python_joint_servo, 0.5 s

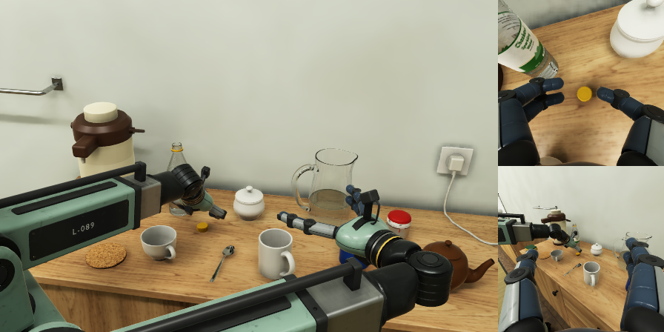R joints 17 91 70 86 -96 0, 566 -78 308, 20 98 -7, 98 -20 2, 126, tips 0 -75 146, 12 74 147, -12 74 147. L joints 10 81 42 -29 -47 118, 621 360 60, 50 45 -74, 48 -86 -19, 43, tips 0 30 130, 12 -31 131, -12 -31 131. Torso joints 583. Camera -32 -554 779, 59 66 -46, 75 -66 2
right.servo_j([0.304, 1.595, 0.070, 1.503, -1.676, 0.001])
right.gripper.move(0.126)
right.move_thumb(0.000, -0.075, 0.146)
right.move_index(0.012, 0.074, 0.147)
right.move_middle(-0.012, 0.074, 0.147)
left.servo_j([0.178, 1.415, 0.042, -0.501, -0.822, 2.063])
left.gripper.move(0.043)
left.move_thumb(0.000, 0.030, 0.130)
left.move_index(0.012, -0.031, 0.131)
left.move_middle(-0.012, -0.031, 0.131)
torso.move(0.583)

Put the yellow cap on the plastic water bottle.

left.servo_j([0.191, 1.341, 0.055, -0.528, -0.751, 2.099])
left.gripper.move(0.030)
left.move_thumb(0.000, 0.026, 0.129)
left.move_index(0.012, -0.023, 0.129)
left.move_middle(-0.012, -0.023, 0.129)
